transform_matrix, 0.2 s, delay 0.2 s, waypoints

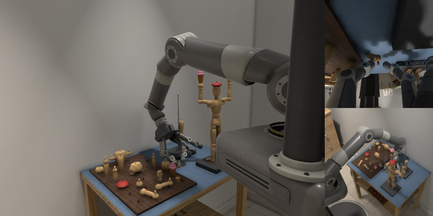R 572 67 37, -55 -19 -81, 23 -97 7, 21, tips 0 -23 176, 30 125 157, 0 21 178, -30 125 157. Camera -278 472 454, 91 -36 -19, -37 -93 -3
matrix: 0.804 0.227 -0.550 0.572 0.144 -0.971 -0.191 0.067 -0.577 0.074 -0.813 0.037; gripper: 0.021; thumb: 0.000 -0.023 0.176; index: 0.030 0.125 0.157; middle: 0.000 0.021 0.178; ring: -0.030 0.125 0.157

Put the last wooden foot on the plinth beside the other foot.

matrix: 0.804 0.228 -0.549 0.572 0.144 -0.971 -0.191 0.067 -0.576 0.074 -0.814 0.037; gripper: 0.010; thumb: 0.000 -0.018 0.176; middle: 0.000 0.015 0.178; ring: -0.030 0.124 0.157
